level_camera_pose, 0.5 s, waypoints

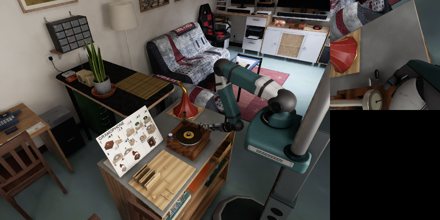R 230 956 1033, -90 27 33, 41 75 52, 37, tips 15 11 124, 15 83 125, 6 43 74. Base. Camera 1107, -4 60 80, 100 7 0
R557739508410527533541575552037t500500500i500500500m500500500 B500500500

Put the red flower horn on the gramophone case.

R564731512418554517550554568044t500496500i500505500m500500499
